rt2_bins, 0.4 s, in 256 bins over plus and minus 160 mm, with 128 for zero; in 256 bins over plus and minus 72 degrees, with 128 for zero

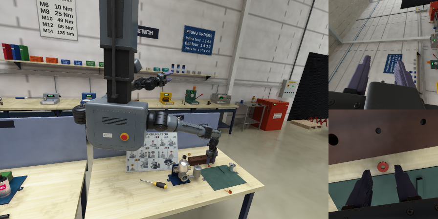R 359 -718 40, 0 0 -100, 37 -93 0, 41. L 345 -284 776, 66 -68 31, 45 3 -89, 46. Base. Camera -848 -267 841, 96 1 -27, 3 -100 9

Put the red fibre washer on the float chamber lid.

0 128 128 109 128 128 128 145 128 128 128 128 128 128 131 128 128 128
